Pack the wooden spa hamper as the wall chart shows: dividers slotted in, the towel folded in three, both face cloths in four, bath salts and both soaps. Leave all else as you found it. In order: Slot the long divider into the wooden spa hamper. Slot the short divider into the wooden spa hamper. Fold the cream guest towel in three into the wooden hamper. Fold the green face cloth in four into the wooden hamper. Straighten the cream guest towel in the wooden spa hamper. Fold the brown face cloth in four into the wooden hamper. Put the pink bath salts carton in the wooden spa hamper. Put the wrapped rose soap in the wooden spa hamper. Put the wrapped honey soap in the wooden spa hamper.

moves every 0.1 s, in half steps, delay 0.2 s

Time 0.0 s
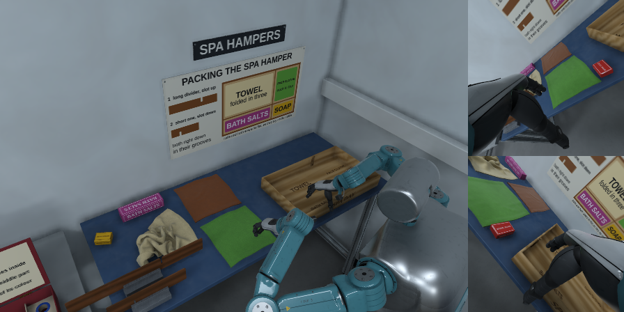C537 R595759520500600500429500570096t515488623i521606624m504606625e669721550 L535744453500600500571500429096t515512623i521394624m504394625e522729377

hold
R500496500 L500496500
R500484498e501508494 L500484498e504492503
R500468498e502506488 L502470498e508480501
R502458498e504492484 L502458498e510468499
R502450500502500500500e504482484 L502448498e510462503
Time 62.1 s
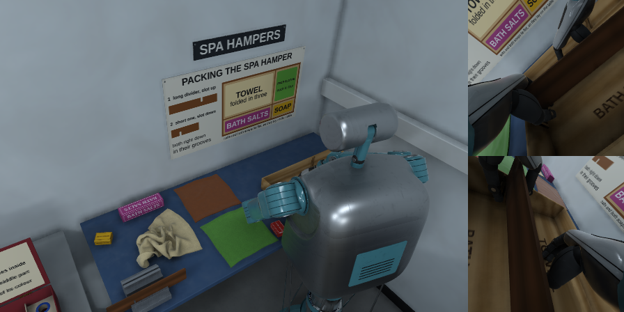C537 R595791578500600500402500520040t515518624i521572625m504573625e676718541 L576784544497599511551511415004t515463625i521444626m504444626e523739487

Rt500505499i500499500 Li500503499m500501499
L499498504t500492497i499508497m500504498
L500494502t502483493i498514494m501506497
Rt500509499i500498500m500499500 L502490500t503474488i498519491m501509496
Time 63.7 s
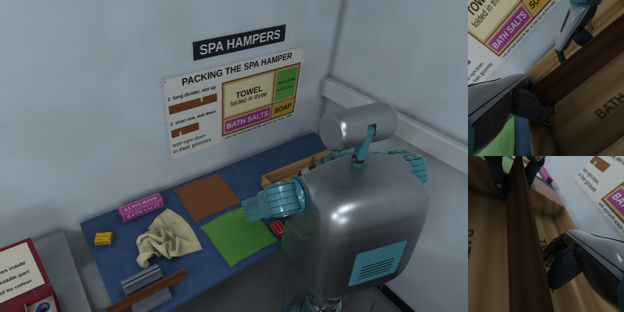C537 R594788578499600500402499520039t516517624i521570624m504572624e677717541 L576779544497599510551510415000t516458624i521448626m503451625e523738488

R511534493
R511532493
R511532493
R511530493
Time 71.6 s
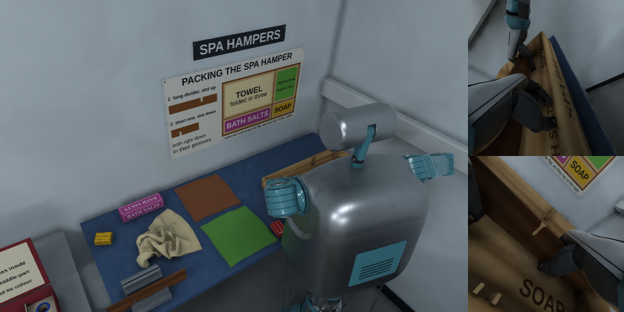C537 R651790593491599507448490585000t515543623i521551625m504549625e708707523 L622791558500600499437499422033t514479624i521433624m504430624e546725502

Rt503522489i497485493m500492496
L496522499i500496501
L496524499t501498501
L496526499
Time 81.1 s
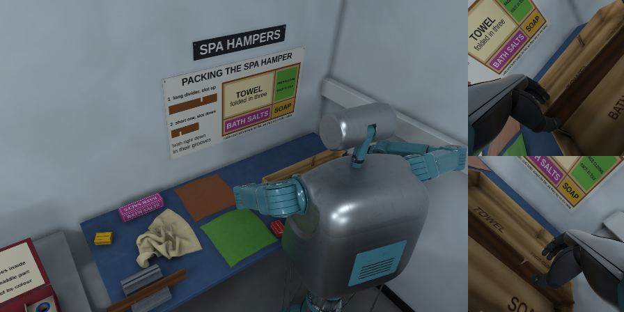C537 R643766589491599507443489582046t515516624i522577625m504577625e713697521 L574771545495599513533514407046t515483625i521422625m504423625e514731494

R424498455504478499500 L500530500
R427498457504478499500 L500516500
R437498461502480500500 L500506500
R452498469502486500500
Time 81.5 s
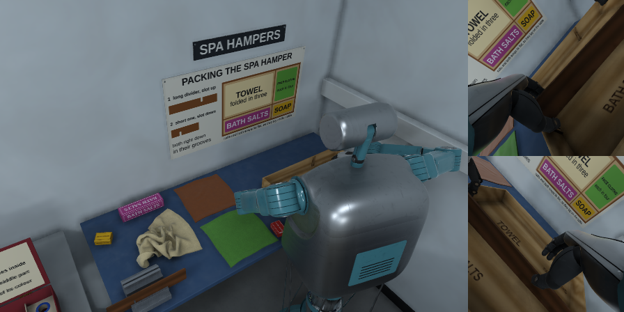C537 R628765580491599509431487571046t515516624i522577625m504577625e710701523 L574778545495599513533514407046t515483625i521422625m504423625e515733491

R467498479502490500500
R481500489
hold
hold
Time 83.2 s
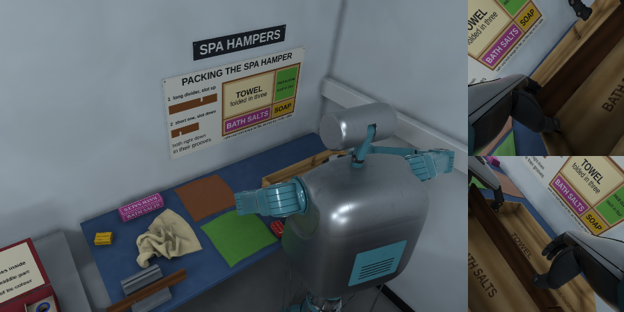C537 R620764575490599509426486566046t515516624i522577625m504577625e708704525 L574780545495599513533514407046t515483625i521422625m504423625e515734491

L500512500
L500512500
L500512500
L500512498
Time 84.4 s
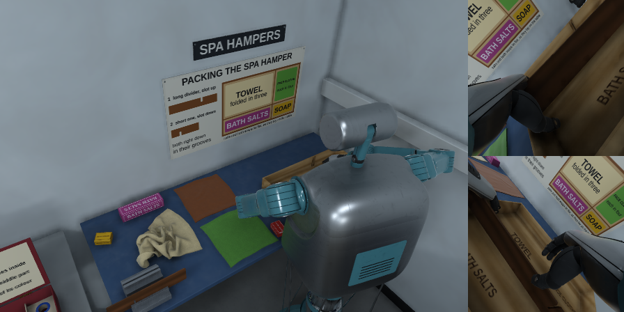C537 R620764575490599509426486566046t515516624i522577625m504577625e708704525 L574787545495599514533514407046t515483625i521422625m504423625e516736489

hold
hold
L498510498
L498512498
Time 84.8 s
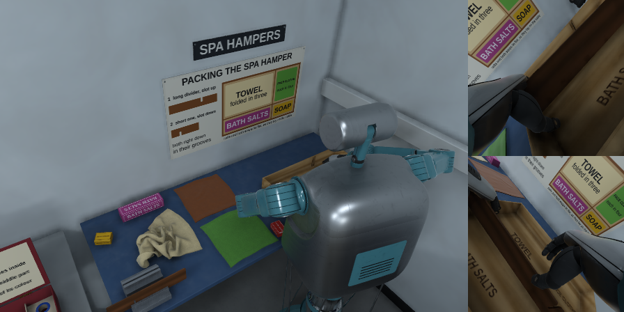C537 R620764575490599509426486566046t515516624i522577625m504577625e708704525 L574787545495599514533514407046t515483625i521422625m504423625e516735490

L498516498
L498518498
L499520496
L499522496
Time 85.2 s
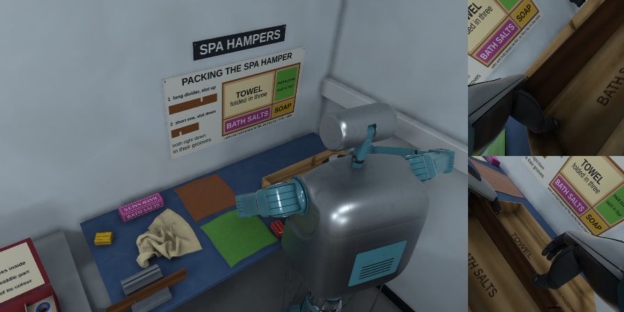C537 R620764575490599509426486566046t515516624i522577625m504577625e708704525 L574787545496599514533515407046t515483625i521422625m504423625e516735489

L499524496
L499526494
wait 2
L499530494
L497534493
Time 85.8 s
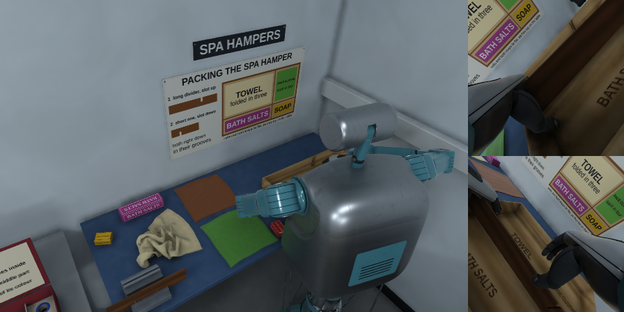C537 R620764575490599509426486566046t515516624i522577625m504577625e708704525 L574787546496599514533514407046t515483625i521422625m504423625e516736489

L497536492
L497538492
L495540495
L493538495
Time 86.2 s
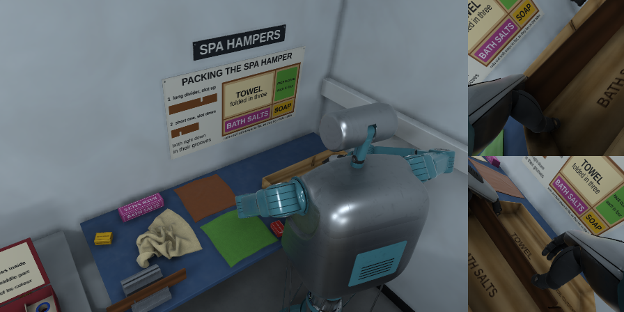C537 R620764574490599509426486566046t515516624i522577625m504577625e708704525 L574788546497599514533514407046t515483625i521422625m504423625e516736489

L493538493
L495536491
L500536484
L503536478
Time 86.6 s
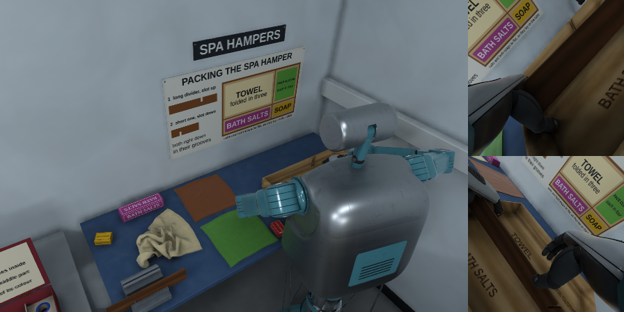C537 R620764574490599509426486566046t515516624i522577625m504577625e708704525 L574788547497599513533513407046t515483625i521422625m504423625e516735489

hold
L503536482
L497536490
L493536495
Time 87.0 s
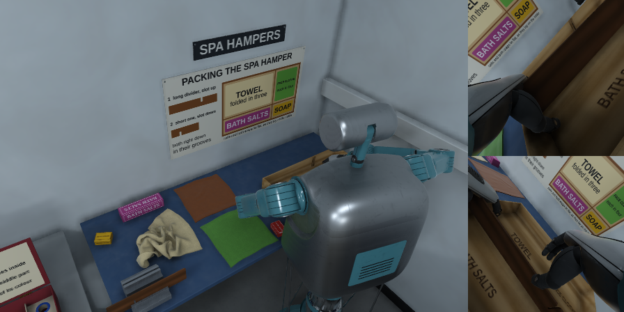C537 R620764575490599509426486566046t515516624i522577625m504577625e708704525 L575788546497599512534512407046t515483625i521422625m504423625e516736489

L493536495
hold
L500534484
L503534478
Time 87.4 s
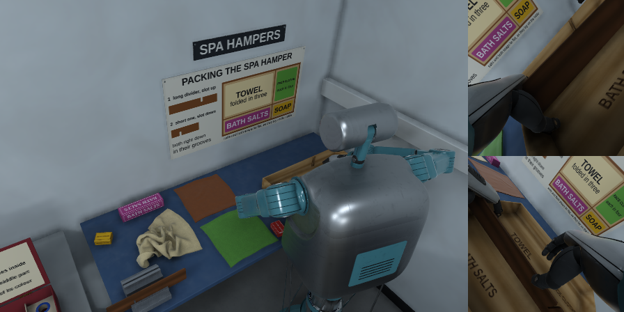C537 R620764574490599509426486566046t515516624i522577625m504577625e708704525 L574788547497599512533513407046t515483625i521422625m504423625e516736489

L505534478
L503534482
L497534492
L492534497
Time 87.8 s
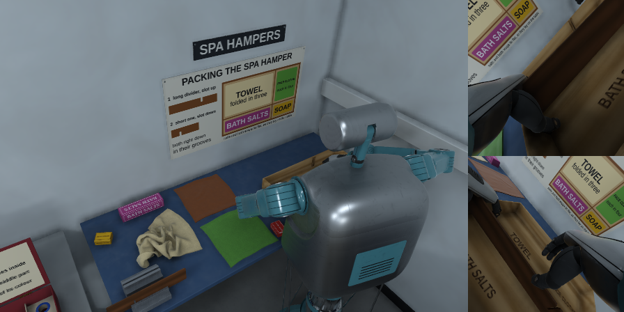C537 R620764575490599509426486566046t515516624i522577625m504577625e708704525 L575788546497599512534512407046t515483625i521422625m504423625e516736489

L492534497
hold
L500532486e507506495
L505532478
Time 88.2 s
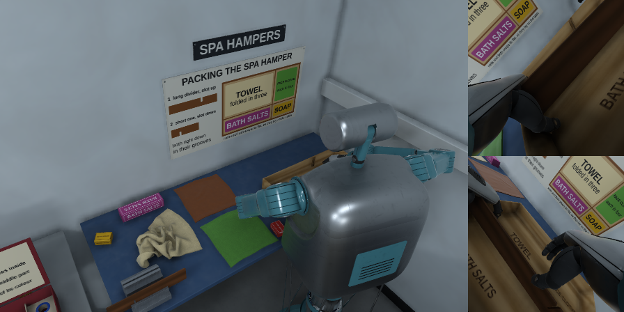C537 R620764574490599509426486566046t515516624i522577625m504577625e708704525 L574788547497599512533513407046t515483625i521422625m504423625e516736489

L505532478
L503532482
L497532490
L495532491
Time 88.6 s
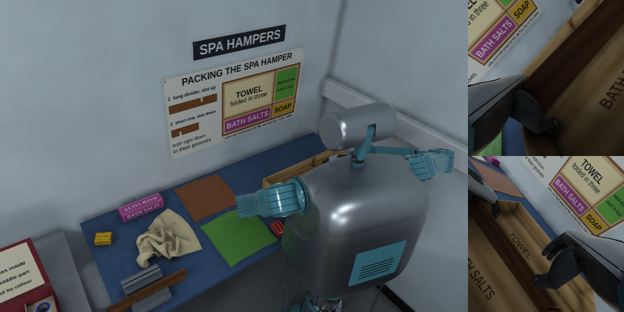C537 R620764575490599509426486566046t515516624i522577625m504577625e708704525 L575788546498599512534512407046t515483625i521422625m504423625e516736489

L495532491
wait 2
L497526492
L497520492
L497510492
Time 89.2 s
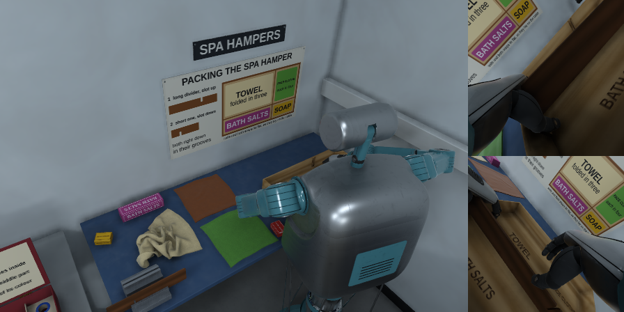C537 R620764574490599509426486566046t515516624i522577625m504577625e708704525 L574788546497599512533512407046t515483625i521422625m504423625e516736489

R498500500 L497494492
R493498495500498500500 L499472494
R485496490502498502500 L501450496508502503500e490484511
R478494487503498505500 L500430500508506503500e485476518
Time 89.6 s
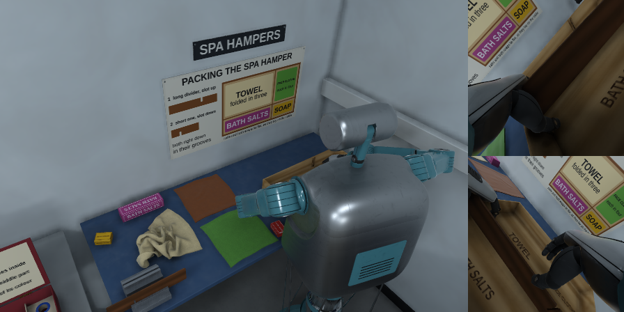C537 R619764574490599509425486565046t515516624i522577625m504577625e707704525 L574786545496599512533513407046t515483625i521422625m504423625e516735489

R470494484503498505500e491506507 L500420500508506503500e485476518
R467494479503496505500 L500418500508506503500e489476519
R468494481505496505500 L500424500506506503500e491474519
R478496485 L502444500504504503500e494480515
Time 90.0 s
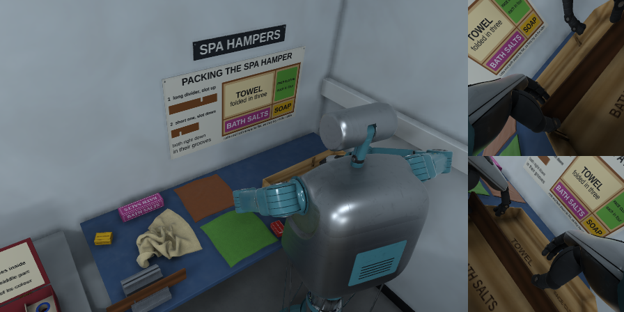C537 R613763571487598512425482563046t515516624i522577625m504577625e706706527 L574769545494598518529519406046t515483625i521422625m504423625e513730493

R487498492502498502500 L502464498502504500500
R492500497 L502484500
L500496500
R500500500
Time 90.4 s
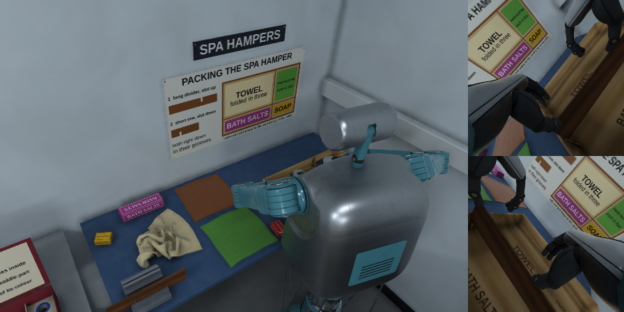C537 R610762569484598513424480562046t515516624i522577625m504577625e705707527 L574761545495598520526521406046t515483625i521422625m504423625e512727495

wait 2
Lt516493500i501489500m500495501
Lt540474493i503468495m500480503
Lt551452478i505447481m500456498
Lt536437461i504453477m500441484
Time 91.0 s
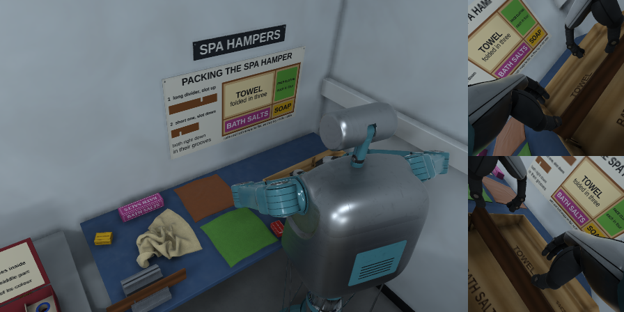C537 R610762569484598513424480562046t515516624i522577625m504577625e705707527 L574761545495598520526521406048t534475625i522409625m504415627e512727495

Lt500435455i503468477m501453480
Lt485458469i501487488
Lt484481488i501493493m500490491
Lt493496499m500492492
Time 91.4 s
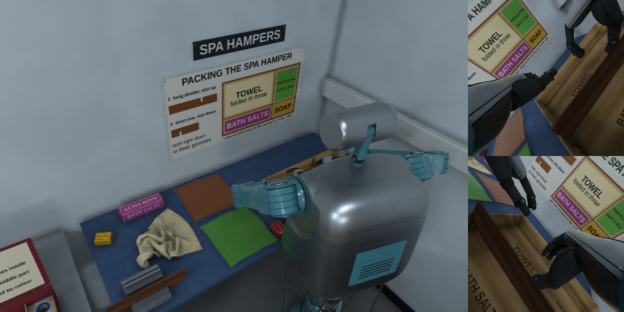C537 R610762569484598513424480562046t515516624i522577625m504577625e705707527 L574761545495598520526521406029t564401576i526359599m505355610e512727495

Ri500501500 Lt497498500
Rt515506501i500512500m500505501
Rt541528493i502533495m500521503
Rt552550477i504553482m500544498 Lt498499500
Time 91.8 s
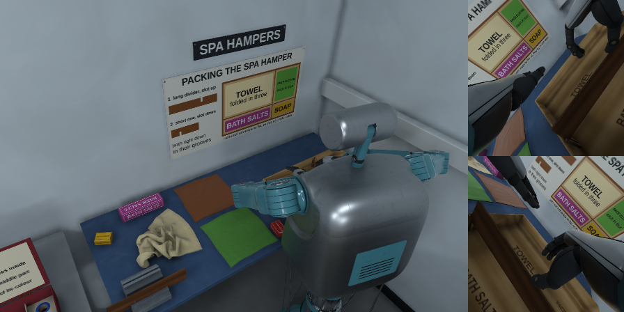C537 R610762569484598513424480562047t519517625i522580625m504578625e705707527 L574761545495598520526521406030t557396574i527356596m504347602e512727495

Rt535565461i504547477m500558484 Lt496499500
Rt503562456i503528481m500547480
Rt486541470i501511490m500526484 Lt500501500
Rt484519487i501507493m500511491 Lt503501500
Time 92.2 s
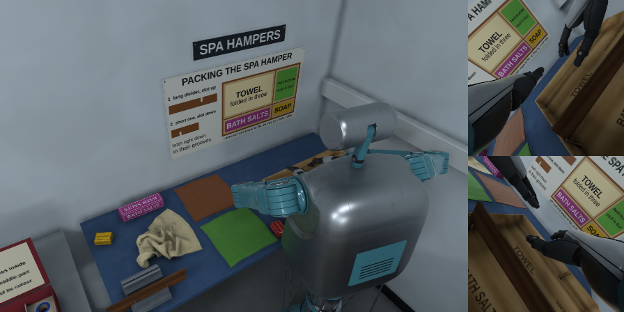C537 R610762569484598513424480562039t573584588i526636604m504639615e705707527 L574761545494598520526521406029t553395574i527356596m504347602e512727495

Rt490506498m500508492
hold
R496506497502502502500 L502506502504500501500
R491514495505502507500i500501499 L503514505510500499500
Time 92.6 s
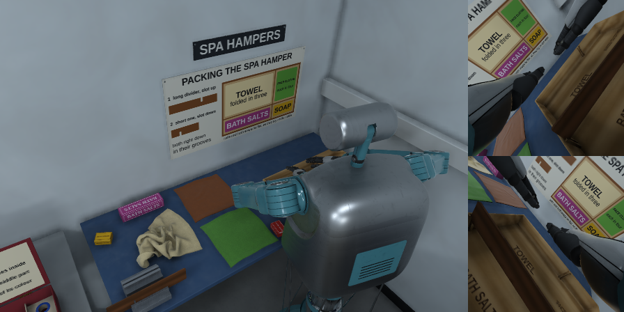C537 R610762569484598513424480562029t557603575i527643598m504652604e705707527 L574761545494598520526521406030t556396574i527356596m504347602e512727495

R481524489510502512500t500501499 L505526507518502499500
R476534486514504516500 L507536507525502497500
R474542484514504518500 L509542507527502496500
R476544484512504516500 L511544508525504497500
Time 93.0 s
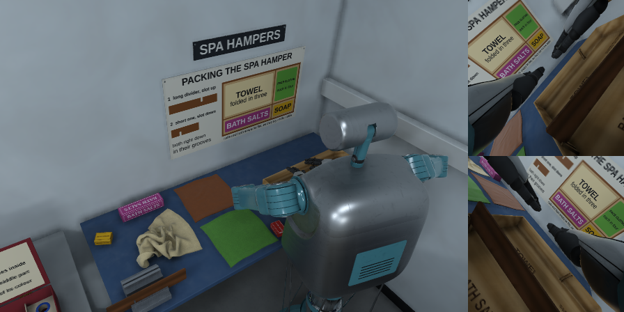C537 R606766567477595520427470562030t556604575i527644597m504654602e704714524 L576766547496595532526532409030t556396574i527356596m504347602e512730493

R484544488509502511500t501500500 L507542505518504499500e504514488
R491544493505502507500 L504538503510502499500e505510493
R496542497504500503500 L500536502504500499500e505510493
R498536500t497501500 L500532500
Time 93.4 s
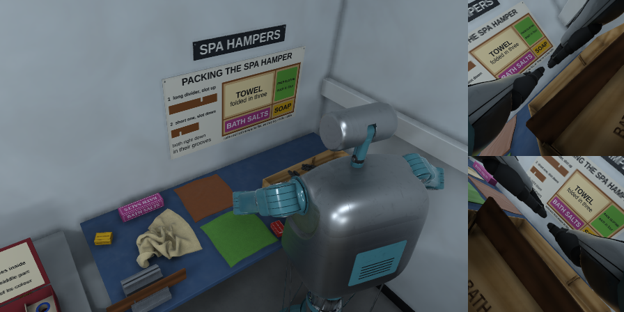C537 R602776565470592526432460561030t557604574i527644597m504654602e701724517 L577774548498590544525543413030t556396574i527356596m504347602e513734490

R500526500t496501500 L500524500
R500516500t497501500 L500514500
R500508500t502499500
Rt502499500
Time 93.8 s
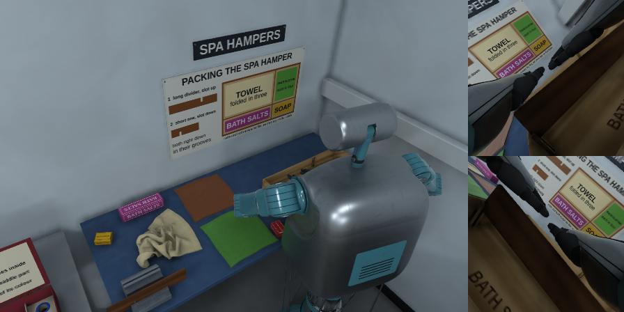C537 R601782565469591527432459560029t553605574i527644597m504654602e700728515 L577779548498589545525544414030t556396574i527356596m504347602e514735488

hold
hold
L500502500
L500506500
L500510500
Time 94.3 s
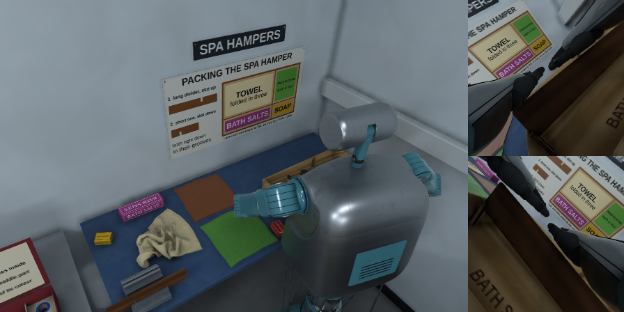C537 R601782565469591527432459560030t555604574i527644597m504654602e699728515 L577780548498589545525544414030t556396574i527356596m504347602e514735488

L500510500
L500510500
L500512500
L500512500
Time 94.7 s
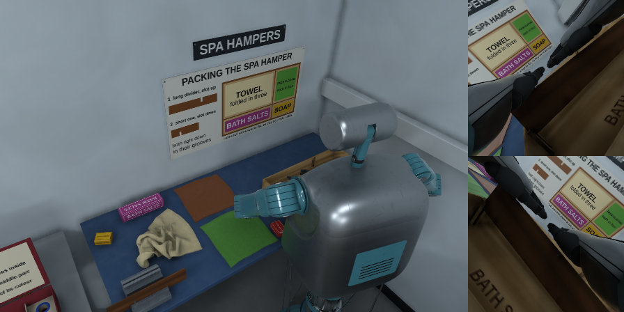C537 R601782565469591527432459560030t555604574i527644597m504654602e699728515 L577782548498589545525544414030t556396574i527356596m504347602e514736488

L500512500
L500514500
L498518500
L498522500t499500501
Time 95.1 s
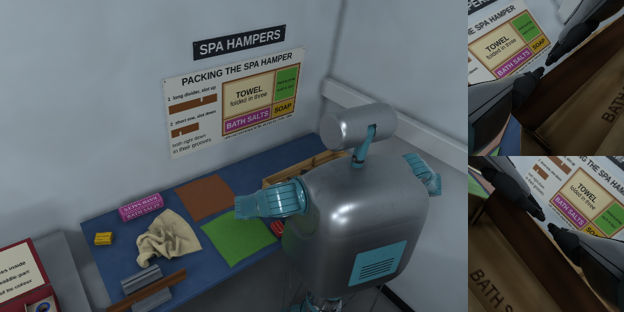C537 R602782565469591527432459560030t555604574i527644597m504654602e699728515 L578783548499589545525544414030t556396574i527356596m504347602e514737487

L496526499
L502514502
L500510500t501500500
L500510500e504498503
